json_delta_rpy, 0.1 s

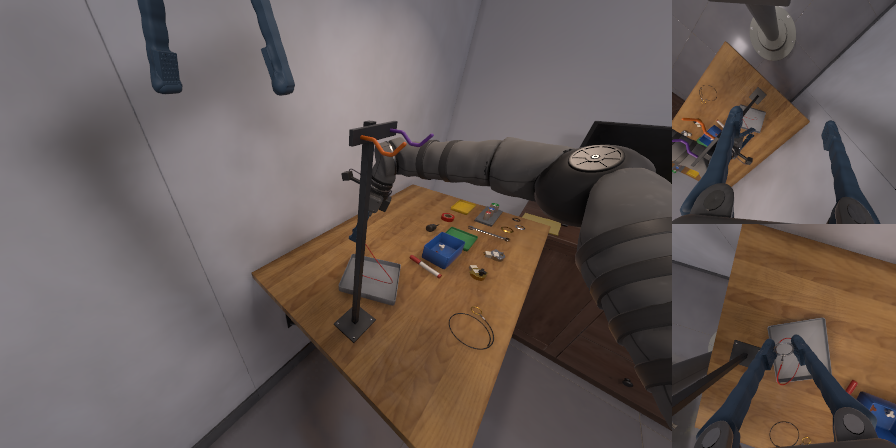R 671 -22 211, 8 29 -96, 96 -26 0, 24. L 389 148 605, 0 0 -100, 11 99 0, 124. Camera 109 6 607, 84 5 -54, 6 -100 0

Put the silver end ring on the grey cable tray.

{"right": {"position": {"x": 0.3, "y": 0.8, "z": -20.2}, "rotation": {"roll": -0.8, "pitch": 0.2, "yaw": 0.0}, "grip": 0.00}}
